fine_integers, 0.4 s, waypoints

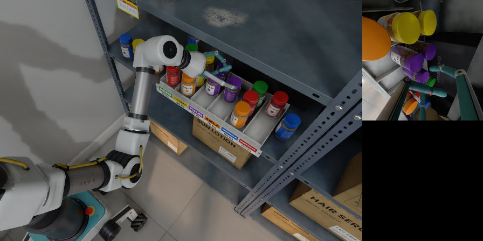R 740 -268 907, 64 -41 -65, 39 -55 73, 83, tips 0 54 154, 25 14 199, -52 30 200. Base. Camera 183 -520 1573, 40 33 -85, 63 -77 0
74000,-26761,90674,22051,8579,6436,8258,0,5362,15399,2511,1449,19935,-5241,3013,19950,0,0,0

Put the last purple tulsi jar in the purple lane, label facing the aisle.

74625,-28033,90732,22042,8157,6286,8254,0,5367,15389,2499,1457,19912,-5229,3016,19956,13,-1,0
